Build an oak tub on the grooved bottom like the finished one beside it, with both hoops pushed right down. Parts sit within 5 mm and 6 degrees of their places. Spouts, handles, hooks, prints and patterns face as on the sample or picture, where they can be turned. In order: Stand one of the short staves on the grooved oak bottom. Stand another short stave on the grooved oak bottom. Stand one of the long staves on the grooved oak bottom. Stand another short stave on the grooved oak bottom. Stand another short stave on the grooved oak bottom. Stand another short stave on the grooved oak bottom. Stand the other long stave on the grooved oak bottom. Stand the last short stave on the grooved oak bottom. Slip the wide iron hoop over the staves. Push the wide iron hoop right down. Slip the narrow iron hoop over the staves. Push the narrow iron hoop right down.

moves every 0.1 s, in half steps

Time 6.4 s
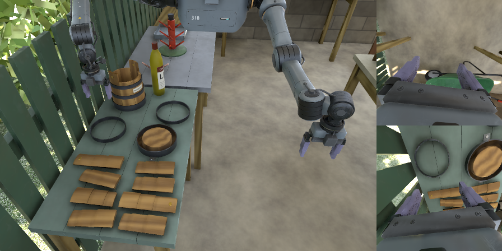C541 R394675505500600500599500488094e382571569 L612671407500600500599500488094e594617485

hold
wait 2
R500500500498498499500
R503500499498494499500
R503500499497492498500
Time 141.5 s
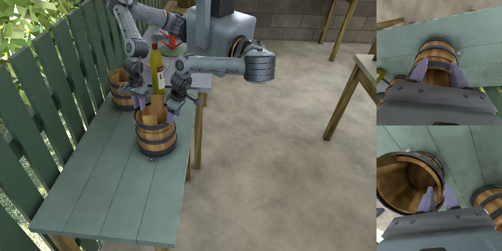C541 R441690503500600500411500546028e420592570 L481691483481598509455500411055e556602441

R504514498 L497512501
R502518501 L500518500
R502520501 L503520499501500498500
R502526501 L504528500
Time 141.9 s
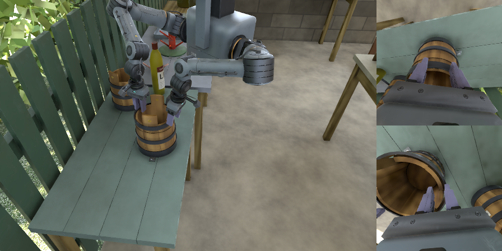C541 R441693503500600500411500546028e420593569 L481693483480598510455500411055e556603440

R502530501 L504532500e491508499
R504528505501500498500 L505530503
R503526506 L506528506
R502524504501500498500 L505526503
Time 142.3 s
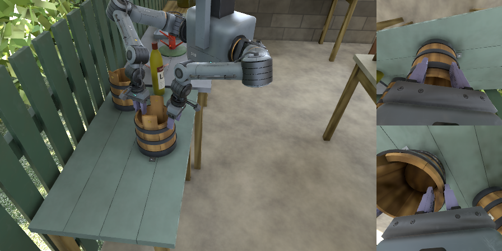C541 R441697503500600501411500546028e419596567 L481698482480598510455500411055e555605440

R502522504 L504522505
R504522505501498498500
L505520503500500496500
hold
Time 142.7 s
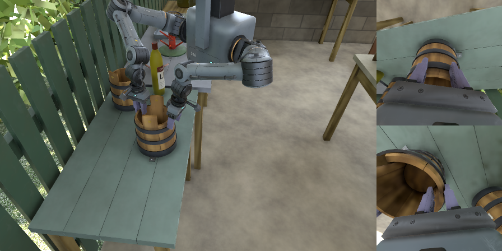C541 R441697503499600501411499545028e420596567 L481698482480597510455500411055e555605440

hold
R501516503499500497500 L506514501
R498508503 L507508500
R496498502 L508500498499500497500
R493482500498500499540 L513488494499500497515
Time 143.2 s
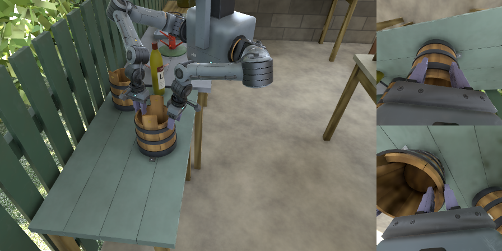C541 R441697503500600501411499545028e419596567 L482698482480598510455500411055e555605440

R493452500498500499540 L515470490500500500500
R495428501498500499540e509456524 L519456488
R488418505500500500537 L519438491
R481414509 L515420495
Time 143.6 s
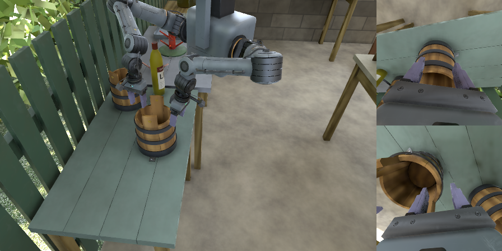C541 R439683504500600500411500545062e421588572 L486688480480598510455500411070e563601440

R477416512 L510408494e534454517
R478426510 L507410495
R487454506 L506434497
R494480503 L504462498
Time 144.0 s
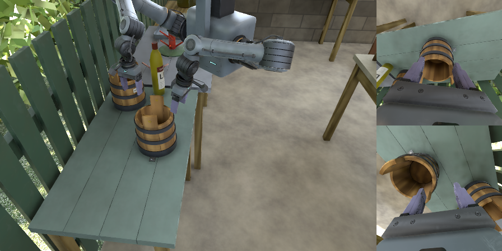C541 R434668506500600500411500545070e423581579 L488670479480598510455500411070e569593443

L503484499
R500500500
hold
hold
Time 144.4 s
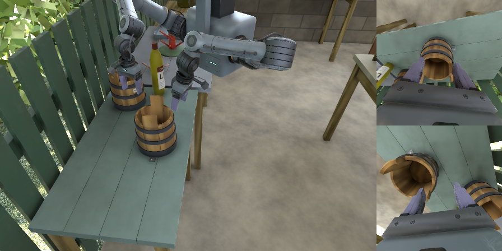C541 R434667506500600500411500545070e423581579 L488667479480598510455500411070e570592443

hold
hold
hold
hold
